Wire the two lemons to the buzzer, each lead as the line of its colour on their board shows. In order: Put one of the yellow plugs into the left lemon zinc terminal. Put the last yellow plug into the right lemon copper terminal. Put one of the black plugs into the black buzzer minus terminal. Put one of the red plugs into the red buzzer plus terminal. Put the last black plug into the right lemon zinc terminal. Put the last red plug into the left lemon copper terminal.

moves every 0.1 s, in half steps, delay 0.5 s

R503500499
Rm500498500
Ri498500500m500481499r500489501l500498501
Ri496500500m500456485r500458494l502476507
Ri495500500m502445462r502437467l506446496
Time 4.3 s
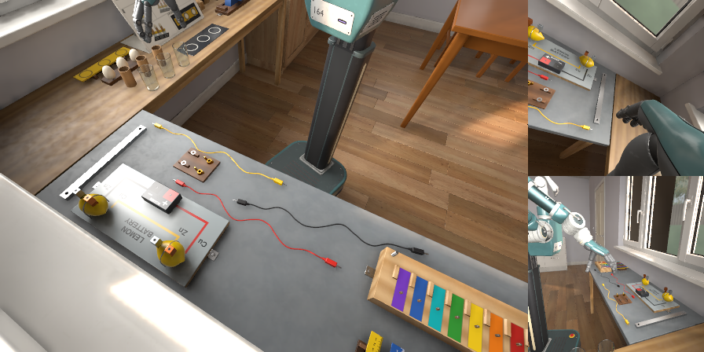C556 R435586432499600500428500431096t515488623i521606624m504606625r487607622l472604602e483490511

Rm502459456r503449447l507439468
Ri498500500m502482469r502476456l505461455
Rr501496479l501489465
Rm500499493l500501483
Rr500500498
Rr500501496l501500497 B499503505
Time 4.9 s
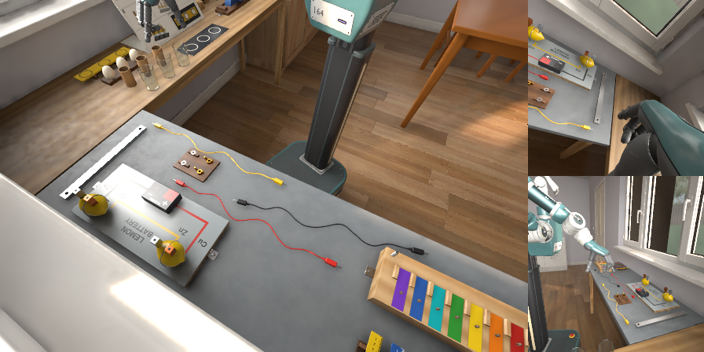C556 R434586432500600500428500431073t515488623i516605624m505548591r489543591l477550598e483491511

B497510518
Rr500500498 B494520537
Rr500500499 B490529554
B487536566
B486539571
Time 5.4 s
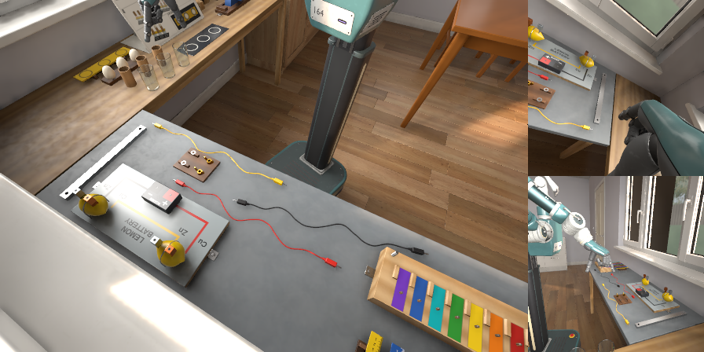C556 R434586432500600500428500431071t515488623i516605624m506544575r490539569l478539561e483491511

B486538571
B488534565
B490528553
B493520537
B496509518
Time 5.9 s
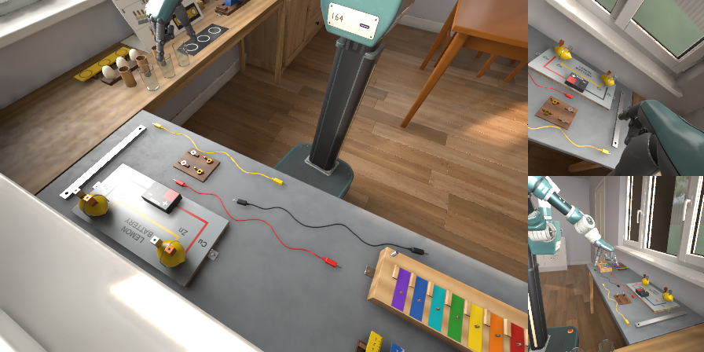C556 R450586406500600500439500420071t515488623i516605624m506543575r490540566l479539560e484490494

hold
hold
hold
hold
hold
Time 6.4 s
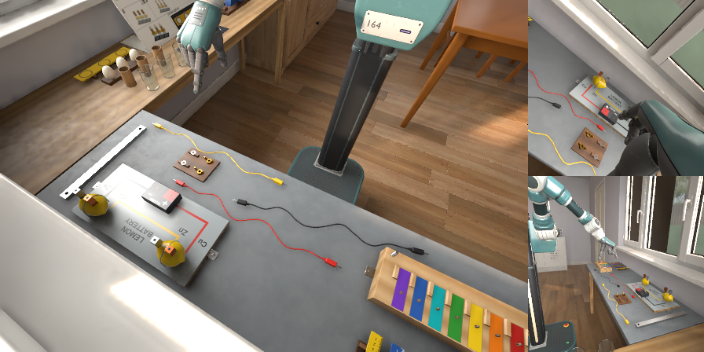C556 R474586379499600500455500410071t515488623i516605624m506543575r490540566l479539560e491491470

hold
hold
hold
R503512502t500504501i500496501
R507526504t500510501i500491501
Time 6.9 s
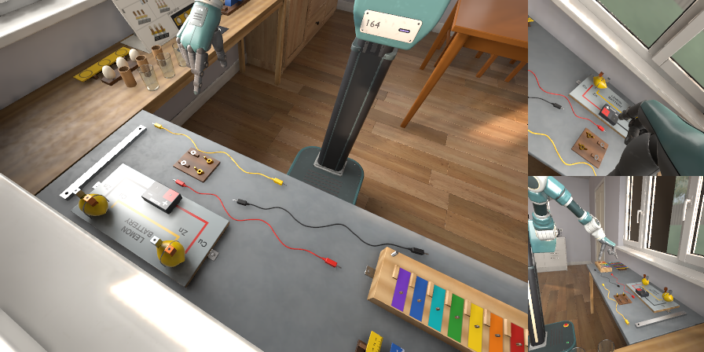C556 R473586379500600500455500410071t515488623i516605624m506543575r490540566l479539560e491491469

R509550508498500496500t500511501i500489501
R510570511496500491500t500513500i500487500
R513590510494502487500t500512500i500487500
R519600507492502486500t500513500i500487500
R533598491491502483500t500514500i500487500
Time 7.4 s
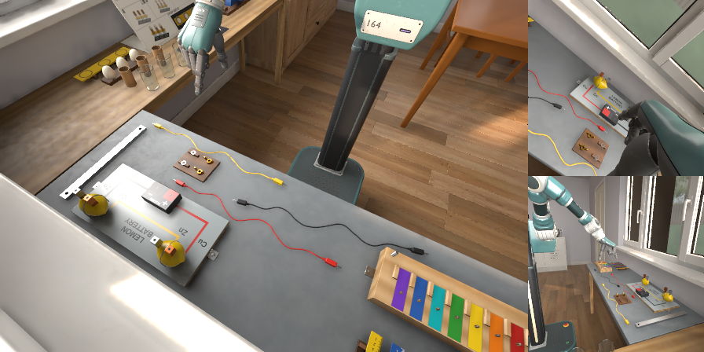C556 R473588379500600500455500410065t515492624i516601625m506543575r490540566l479539560e490493469

R545590478491502483500t500512500i500488500
R561582459490502482500t500510500i500488500
R575576444490502482500t500509500i500496500
R582568432490502482500t500507500i500496500
R585560427488502481500t500503500i499497500
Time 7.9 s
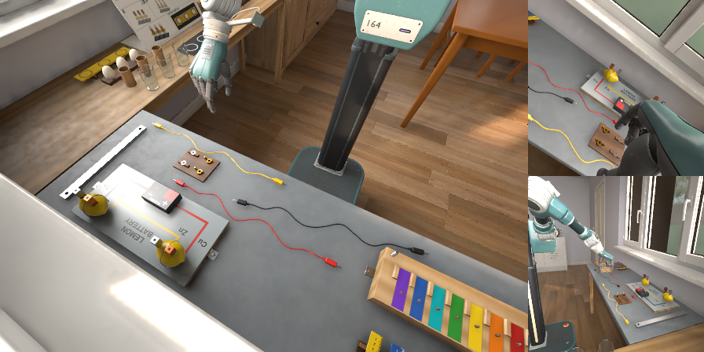C556 R476607381509599495454500411038t515510624i516582625m506543575r490540566l479539560e478511474

R586556425488502481500t500499500i499499500e527680462
R584556429488502481500t500505499i500494499m500500498r500500499l500500499
R574556437490502482500t500502500i500498500m500500499
R560556449491502483500t501507499i501493499m500500499l500500499
R541554466493502489500t500499500i500501500m500500501r500500501l500500501
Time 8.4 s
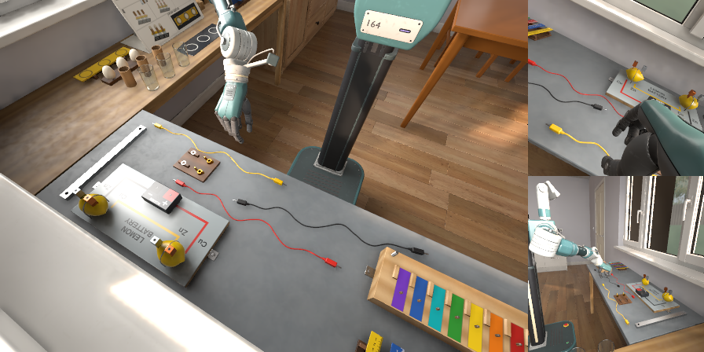C556 R492627368524596486452500412017t515525624i516570625m506543575r490540566l479539560e470555475

R526552480495502492500r500500501l500500501
R514542492
R505530499
R502516501
hold
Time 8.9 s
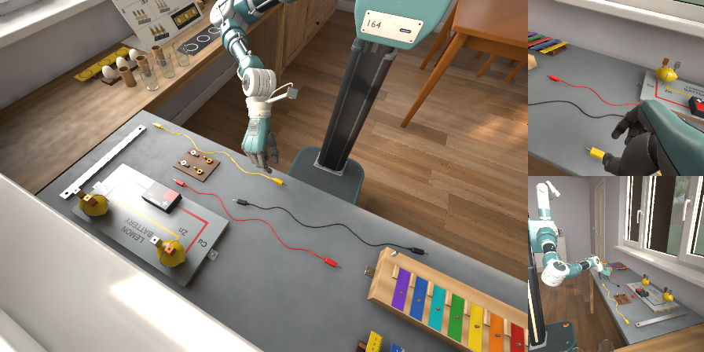C556 R510641352539590478451500413010t516529624i516565625m506543573r490540565l479539559e478592465

hold
hold
hold
hold
R502498501
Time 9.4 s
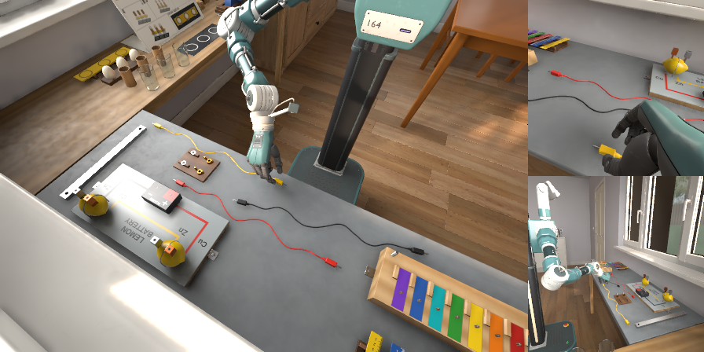C556 R513649351541588476450500413014t515526624i516567625m506543574r490540566l479539560e483599463

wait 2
R504500500
R504504500
R504508500
R503510502
R503508502
R504508500499502502500
R503508499
R503510499
R502510501
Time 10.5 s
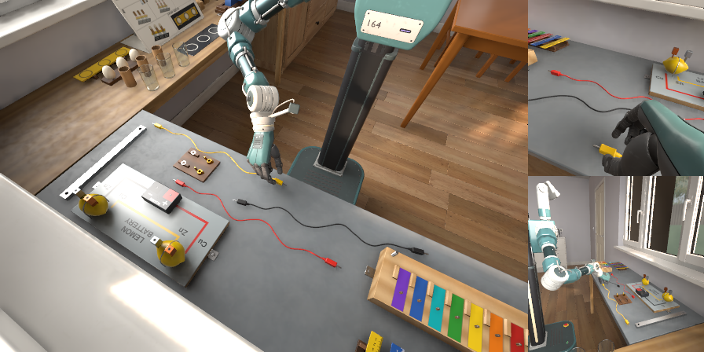C556 R513650351540588476450500413014t515526624i516567625m506543574r490540566l479539560e484600463

R502512501
R502510501t500504500i500497500
R502508501
R502506501
Rt500503500i500497500
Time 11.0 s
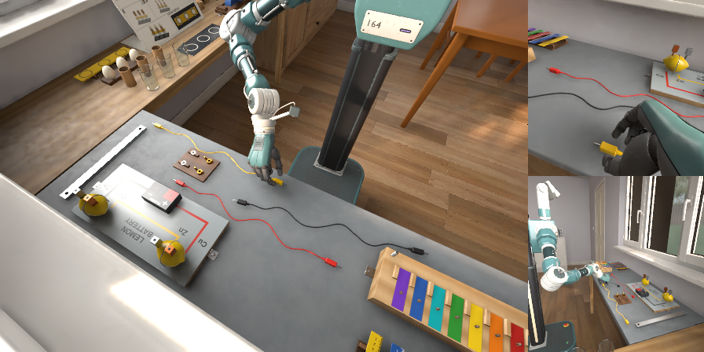C556 R513652351540588476449499414014t515526624i516567625m506543574r490540566l479539560e485601463

R503504499500500500500i500497500
R503500499t499503500i500497500
Rt499504500i500497500
Rt499504500i500497500
Rt499504500i500496500
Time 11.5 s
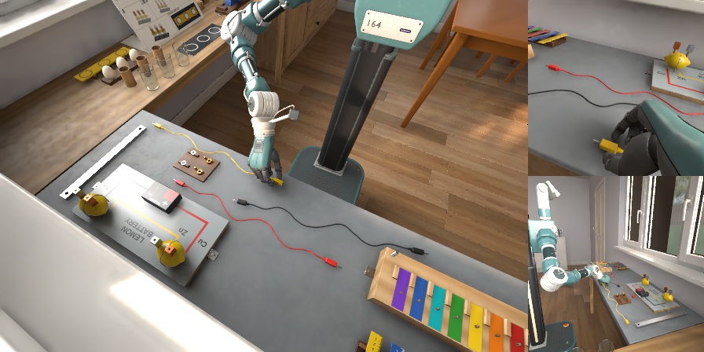C556 R513654351540588476449499414010t516529624i516565625m506543574r490540566l479539560e485602463

R502500501t499505500i500496500
Rt499505500i500496500
Rt499502499i500499499
Rt500507498i501494498m500500499r500501498l500500499
Rt500512496i502489496m500500497r500500497l501500497
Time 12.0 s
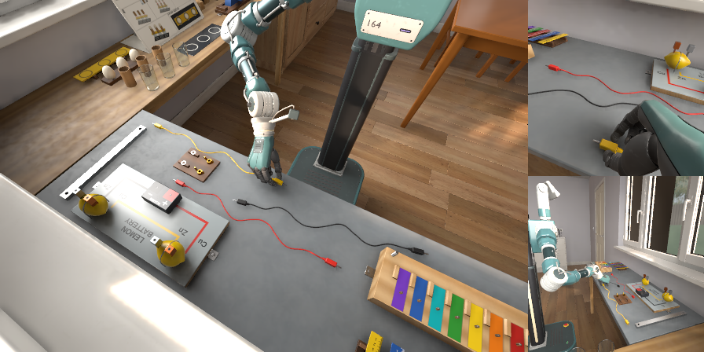C556 R513654351540588476449499414005t516532624i516561625m506543574r490540566l479539560e485602463

Rt500513495i502488496r500500497
Rt500512496i502490497m500500497r500500497l501501497
Rt500507498i501495498m500500497r500500497l501500497
Rt499505499m500500497r500500497
Ri500495498m500500497r500500497l500500498
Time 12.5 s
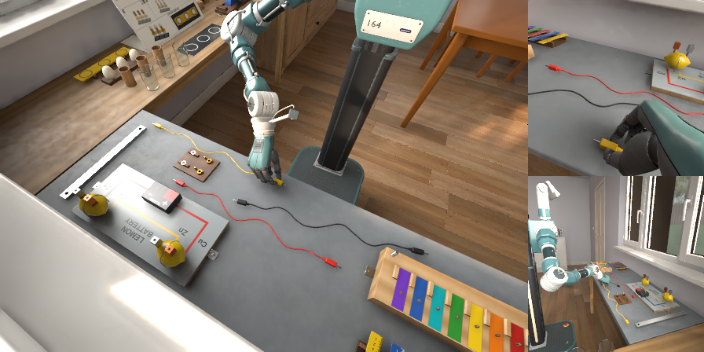C556 R513654351540588476449499414001t516534625i516558625m506543574r490540566l478539560e485602463

Rm500500497l500501498
R502494501t500508498i501492498m500500497r500501498
R502482501t500508497m500500497r500501498l500501498
R499462502t500509497i501491497m500500497
R490440508501498503500m500501498r499501498
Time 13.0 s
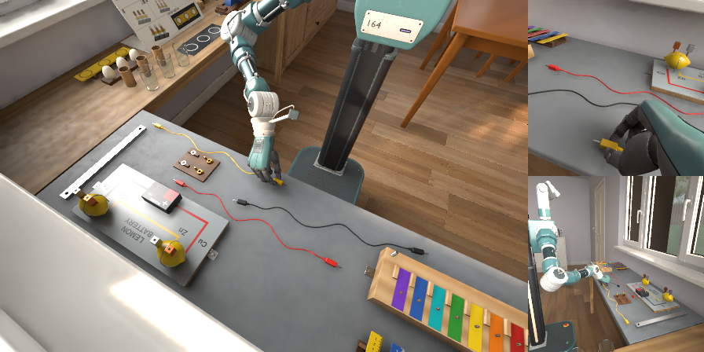C556 R513654351540588476449499414001t516535624i516558625m506544569r490540561l479539555e485602463

R477418515502498508500
R462400524504496516500t501510497i502490497m500501499r500501499l500501499
R454390531506494525500t501512496i502488496r500501499
R446386536510492531500t502515495i503486495
R445386538511490532500t502517494i503484493r500501499
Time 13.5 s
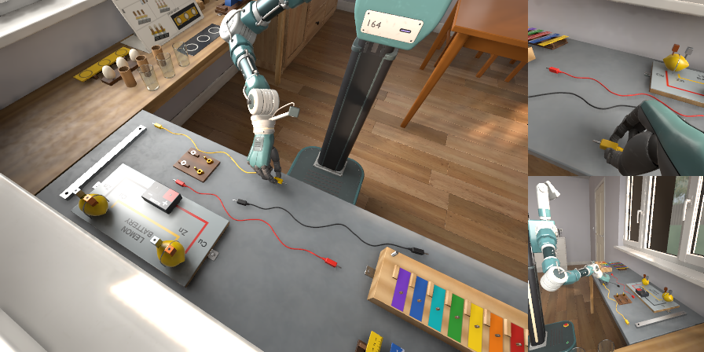C556 R513651351540588476449499414000t516535624i516558625m506544565r490541558l479541552e484600464

R443388538510490534500t502519493i503482492
R441390537509490533500t503520492i503480491
R439390536509490533500
R439390534509490533500t503519493i499482492
R436390530510492534500t505511497i491488495m500500499
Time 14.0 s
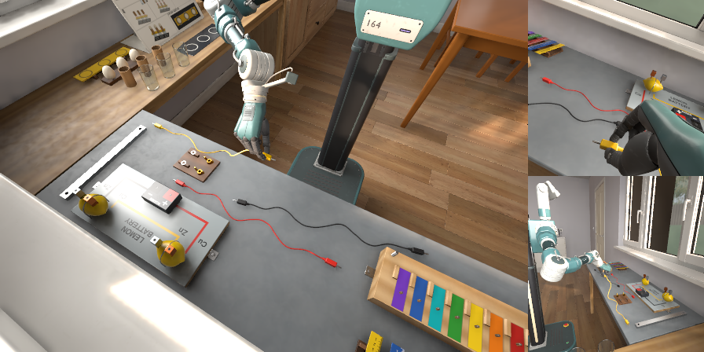C556 R502627357526594481453495412001t515536624i516557625m506545563r490542556l478542551e474582467

R432394525510492534500t509506499i492492497
R428398516510490531500i499491497
R424410504508490530500i501492498
R425428486506492529500t501510497e484578468
R423450469507492527500t500510497i502491497e475634425
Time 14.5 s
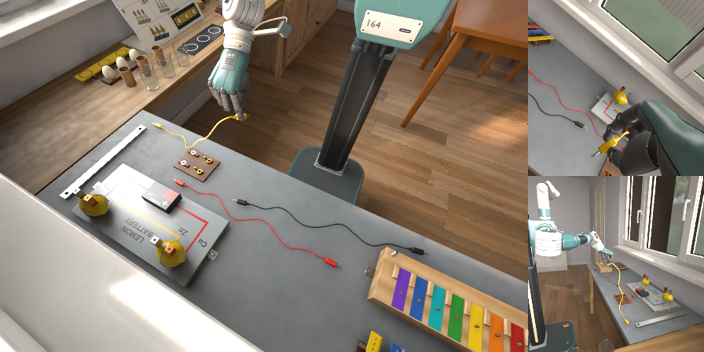C556 R486600366499599489463490408000t511539623i526555625m506545563r490543556l478542551e469553473

R419472445509492528500t499512496i502488495e476634395
R417490424510492531500t500514495i503485494
R420512407510492534500t500516494i503484493
R430530398509492536500t500518493i503482493
R442548394508490537500t500520492i503480491
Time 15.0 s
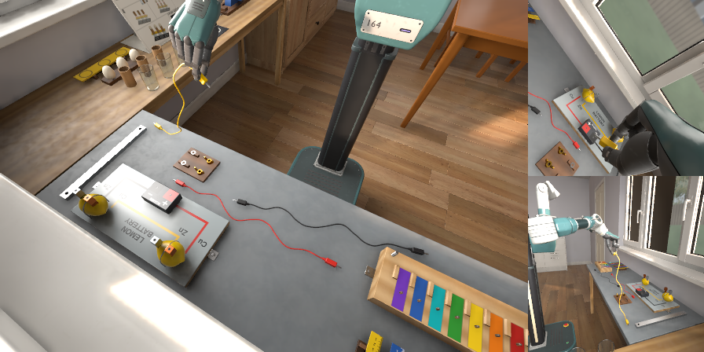C556 R466576370473596496473488405001t519536624i516558626m506545562r490543556l478542551e469547475

R460560391507490536500
R480570388507490536500
R501576387507490536500i500479491
R520580387508490537500
R531582388508490537500t505519493
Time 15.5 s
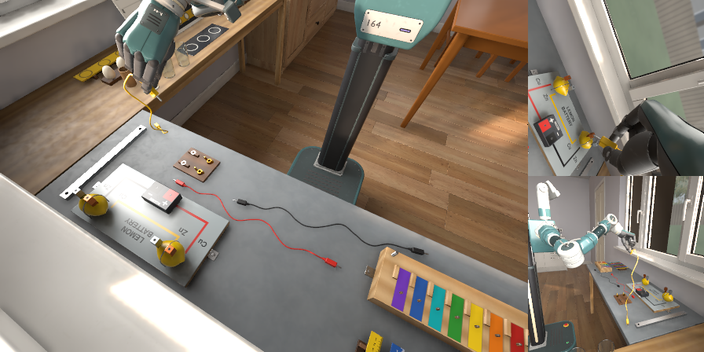C556 R445575352451587501482490402000t519536624i517557625m506545562r490543556l478542551e466571447

R539584391507490536500
R539584398506490534500
R537582406504492528500t502520492i503481492
R528576421504494521500e543522435
R515570444502496513500
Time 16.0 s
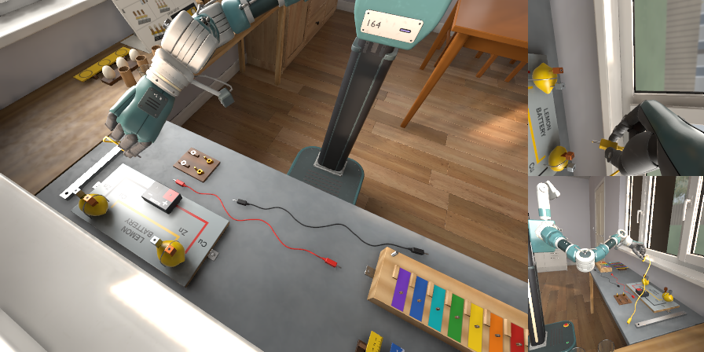C556 R439591325428569502492494401000t515536624i517557625m506545562r490543556l478542551e471582426

R501558466500496507500
R495546485
R495530497t500518493i503482492
Rt499512496i502488495
Rt499508497i502491497
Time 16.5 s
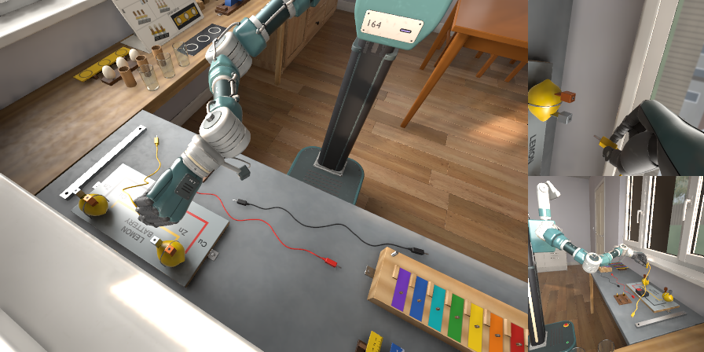C556 R446611301413549501498500400000t519536624i516557625m506545562r490543556l478542551e483591406

hold
hold
hold
hold
hold
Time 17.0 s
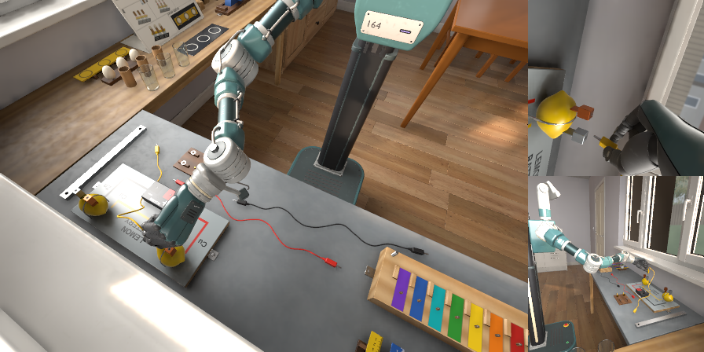C556 R444621296412547500500500400000t518536624i516557625m506545562r490543556l478542551e486594403

hold
R504498500
hold
hold
hold
R501500503501500505500
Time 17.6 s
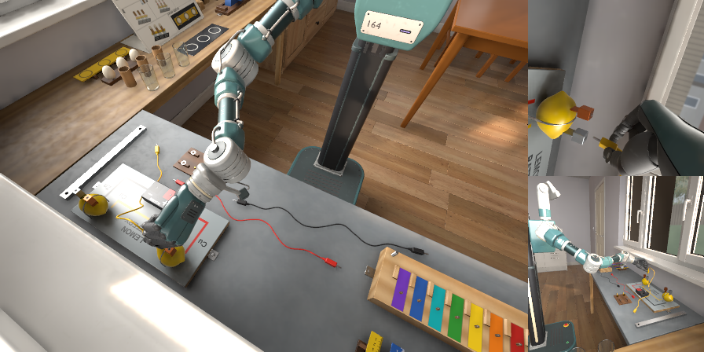C556 R444621296412547500500500400001t517535624i517558625m506545562r490543556l478542551e486594403

R501502503506500510500
R502506504509500512500
R503506502509500512500
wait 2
R501498503
Rt499509498
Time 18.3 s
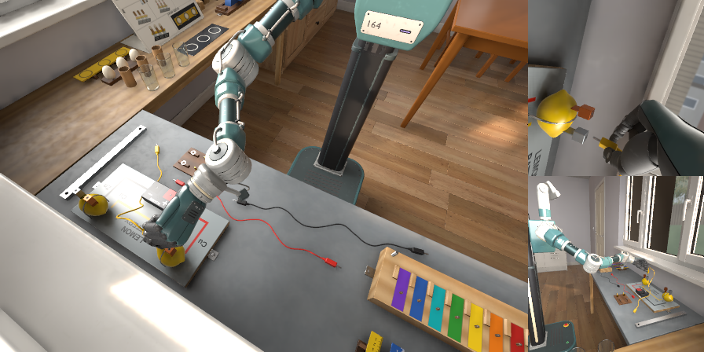C556 R444621296410543501500502400001t517535624i517558625m506545562r490543556l478542551e487594402

hold
hold
hold
hold
R503500499499500502500
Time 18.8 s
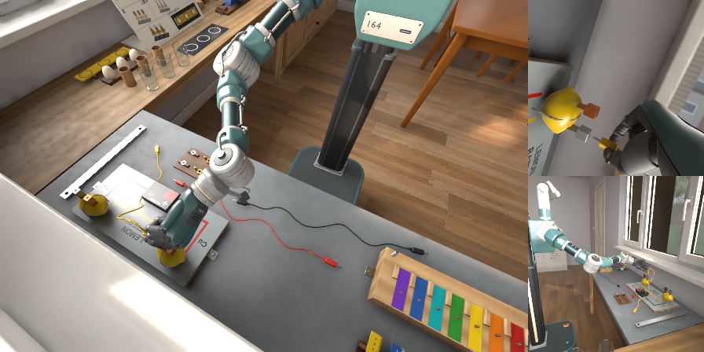C556 R444622297408539502500506400001t517535624i517558625m506545562r490543556l478542551e487594402

R504504498498500503500
R504508498
R504508500
R503506502
R503508502
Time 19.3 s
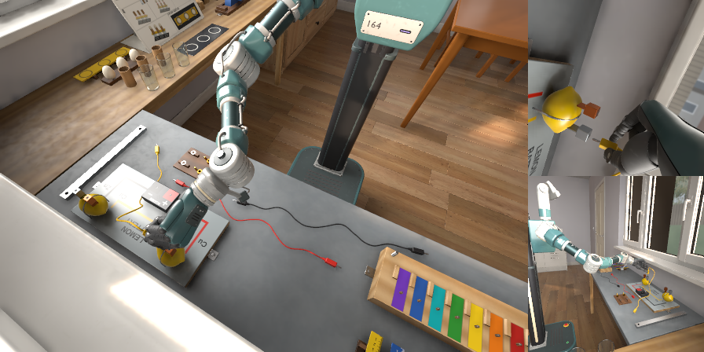C556 R444622297408539502500505400001t516535625i517557625m506545562r490543556l478542551e487594402

R502508501
R502508501
hold
Rt502511496i501489496
R502502501t503513496i502487495
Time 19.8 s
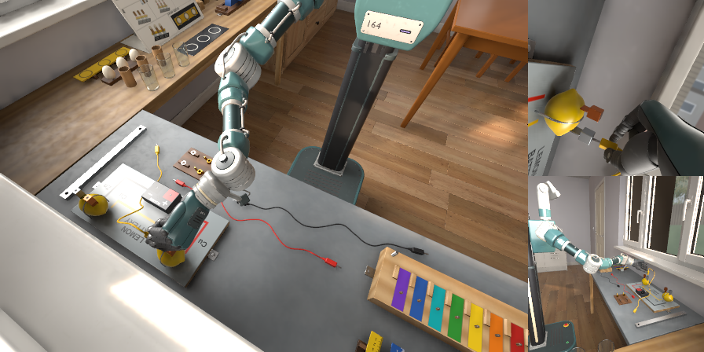C556 R444624296407538502500505400001t516535625i517557625m506545562r490543556l478542551e488595402

Rt503515495i502485494
Rt504517494i503483493
Rt504522491i504479490m500500501
R502506504t505529487i506473486
R502510504i506472486
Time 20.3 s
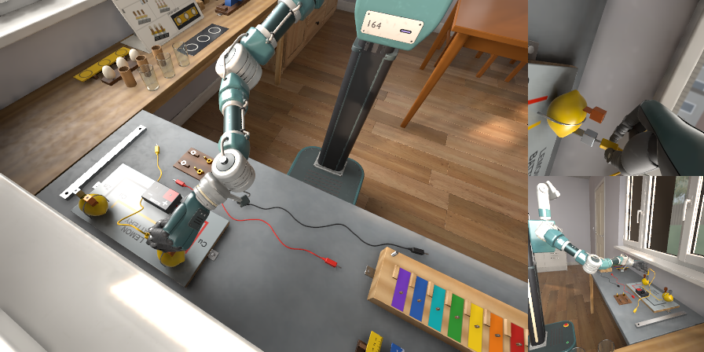C556 R444625296407538502500504400001t515535624i516557625m506545562r490543556l478542551e488595401

R501514505
R501514505t505529487
R500518507
R499520506
R498522508
R499524509
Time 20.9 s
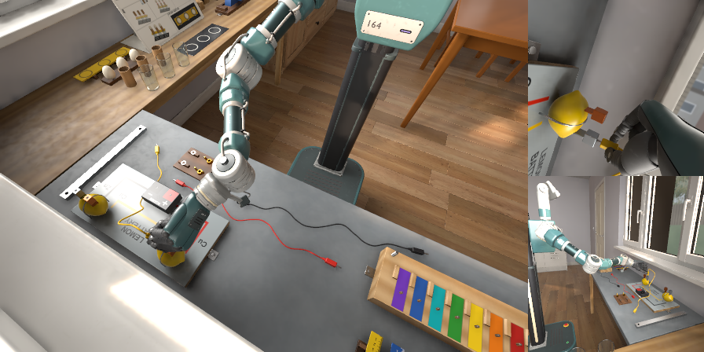C556 R444626296407538501500504400000t515536624i516557625m506545563r490543556l478542551e489596402

R499522509
R498526511
hold
R498524508t505528487
hold
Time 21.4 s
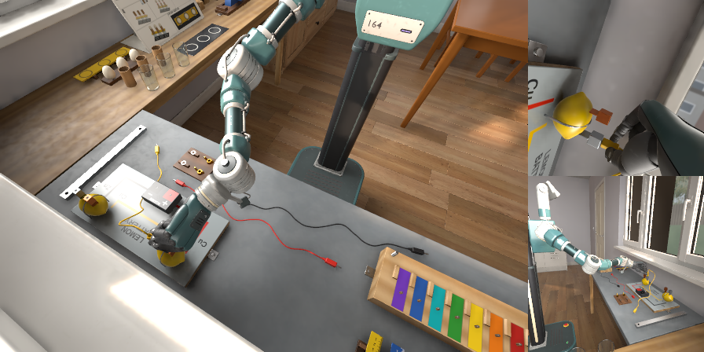C556 R445628297407537501500504400000t515537624i516557625m506545563r490543556l478542551e489596402

R498522508
hold
R499514506501502498500t504515495i503484494
R500502500500500500500t501500500i500499500
R502496497t500499500i500501500
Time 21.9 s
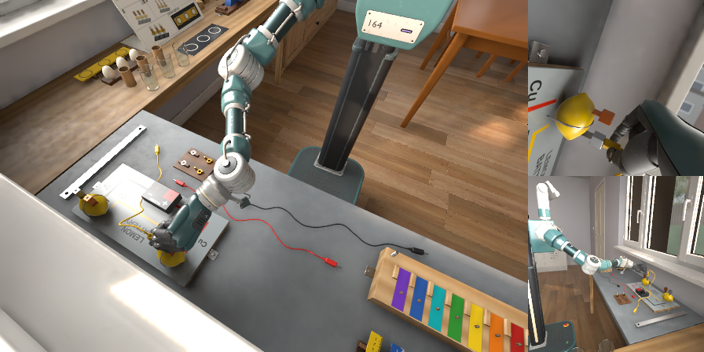C556 R445628297407537500501503400000t512537624i516558625m506545563r490543556l478542551e489597402

R501494498502500501500t501499500i500501500
R509492501t501499500i500502500
R522492502t500499500i499503500
R544490500t501491500i499509500m500498503r500500503l500498502
R563488500t502491500i499507500m500499504r500499504l501497503
R567482500498502499500t503493500m500499508r500498507l500498505e510504492
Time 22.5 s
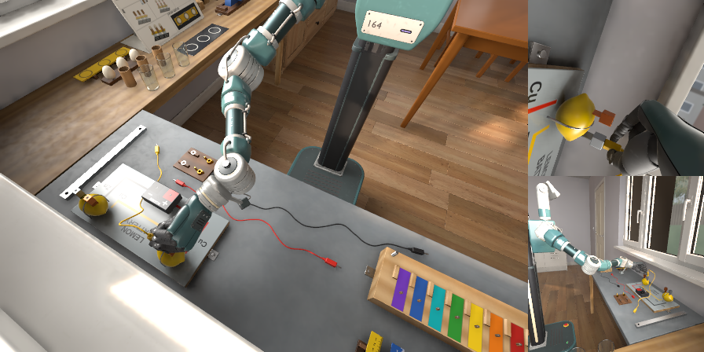C556 R445629297407537500501503400002t511535624i516559626m506545563r490543556l478542551e490597402

R556474503498506499500t502498500i500501500
R533474515496512495500r500500504l500500502
R508486535493518491500m500500502r500500502l501500502
R482498559490526489500m500500502r500500502
R465504579488536486500m500500502l500500502
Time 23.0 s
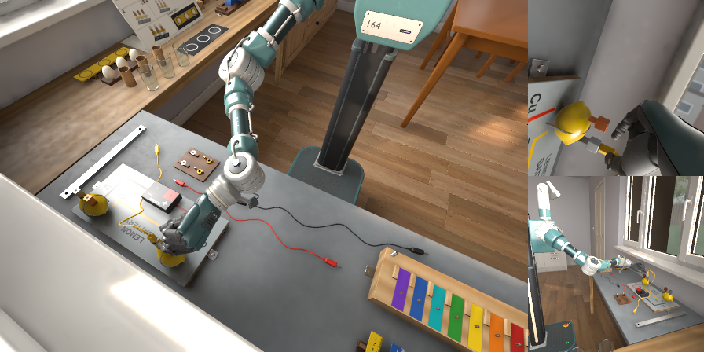C556 R452627297407537501500503400012t513528624i515567626m506543566r490542558l478540553e491598402

R451510594485544482500m500500502r500500502l500500502
R445514605483548478500
R440516611481550477500
R437518611480552479500m500501501
R435518610480554479500e484504546
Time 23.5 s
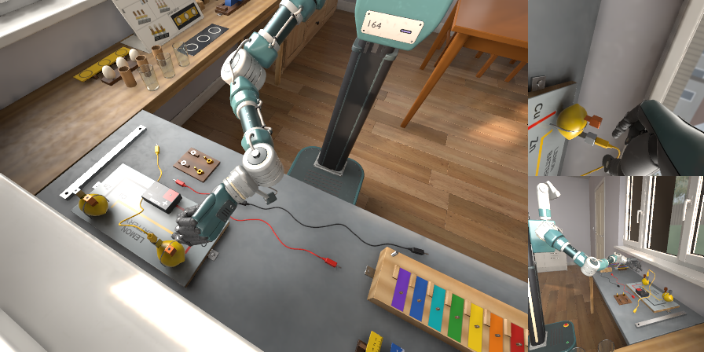C556 R457623303410542510489498401014t515526624i515568626m506543572r490541564l479539557e491600404

R435518610481554477500
R434518612481552477500
R436522613481552477500
R436524613481552477500
R435526610483552478500
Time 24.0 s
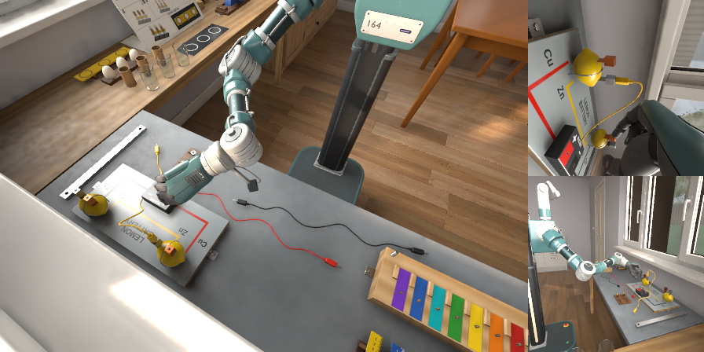C556 R444628330429561535449489414014t515526624i515568626m507543574r490541566l479539559e488604416

R439528603483548481500
R448528592484540484500
R462532573489530487500
R472538551493518491500
R487540527498510496500e501500510
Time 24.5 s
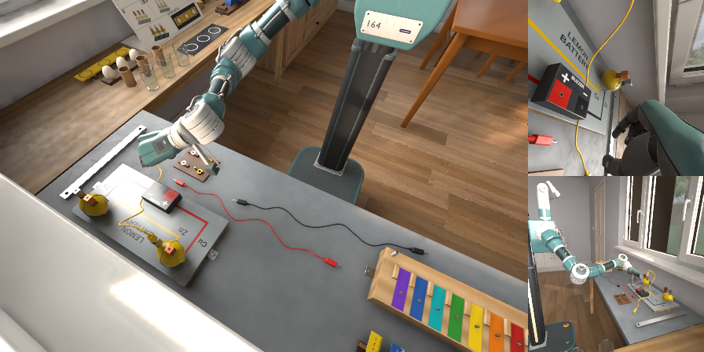C556 R428634358462579548415491448015t515526624i515568626m507544575r490541566l479539559e484604429

R496536511
R501522503
hold
R503500499
hold
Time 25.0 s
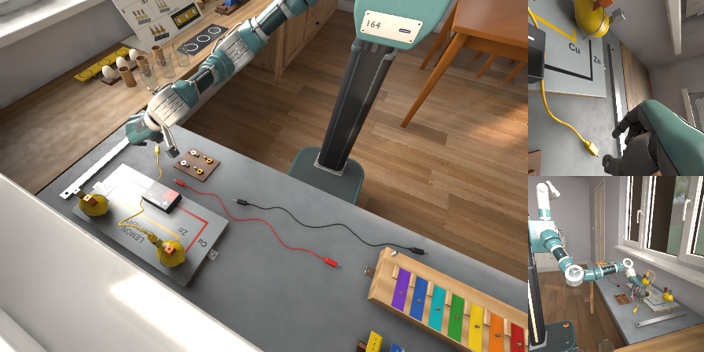C556 R417643379489588546403500477015t515526624i515568626m507544575r490541566l479539559e484604437

hold
R502500501
R502506504
R504510505
R504510505498498499500
R503508502
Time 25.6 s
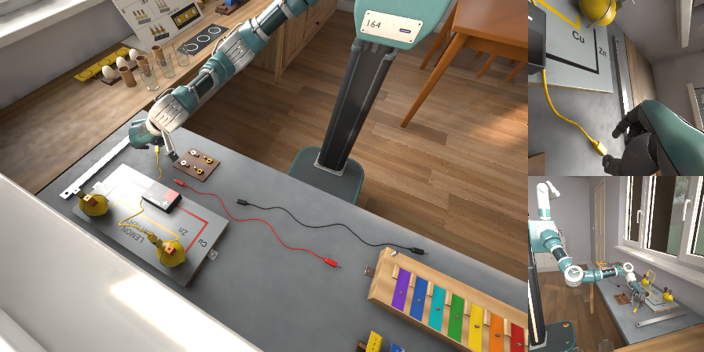C556 R416648380490588546402500479015t515526624i515568626m507544575r490541566l479539559e484605437

R502510504
R503512502
R503512502
R502510501499500502500t500504501i500494500
R502510501
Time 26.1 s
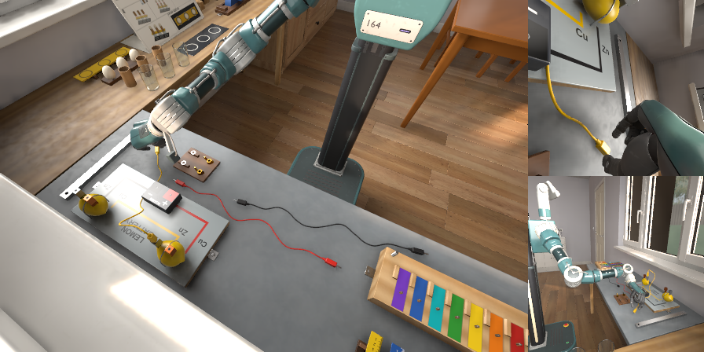C556 R416650381490589545402500478015t515526624i515568626m507544575r490541566l479539559e484605438

R502508501t500505500i500494500
Rt500506500i501493500
Rt500506500i501494500
Rt500505500i501493500
Rt500506499i501492499
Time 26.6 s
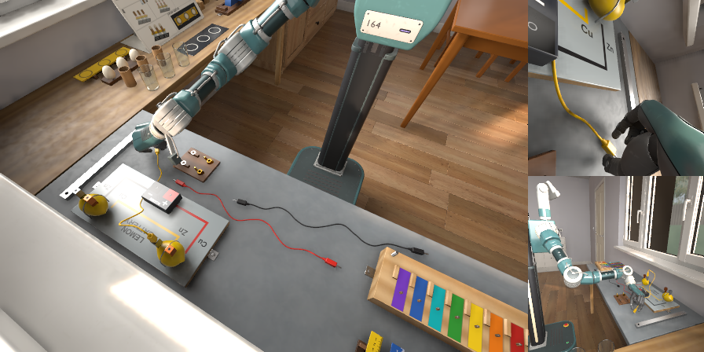C556 R416653381489589545403500478012t515527625i515565626m507544575r490541566l479539559e485606438

R503502502t501503499i501495499
Rt501509497i502490496m500500498r500500498l500500499
Rt502514495i503485494m500500497r500500497l501500497
Rt502516494i503483493m500500497
Rm500500497r500500497l501501497
